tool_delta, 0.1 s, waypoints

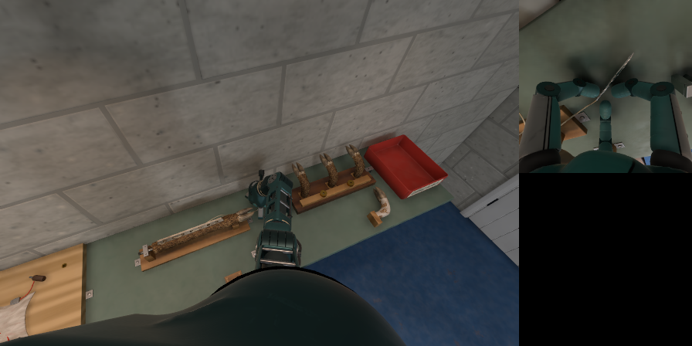R 5 861 451, 0 100 0, 85 0 -52, 21, tips 0 -19 137, 16 9 136, -16 9 136. Base. Head 17 54. Camera 860, 0 81 59, 100 0 0

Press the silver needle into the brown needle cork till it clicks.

R500499505500500501501t500499500i500500500m501500500 B501500500 E498501
